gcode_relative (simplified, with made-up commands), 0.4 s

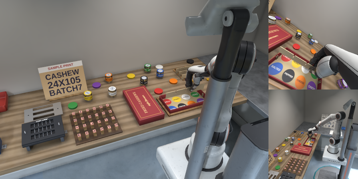R 463 -172 92, 8 3 -100, 100 -1 8, 0, tips 21 58 176, 34 75 178, 8 77 178, -14 60 80, -31 59 72. Camera -435 537 914, 74 -29 -61, -35 -93 1

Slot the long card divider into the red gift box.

G91 G1 X-8.1 Y4.3 Z-8.9
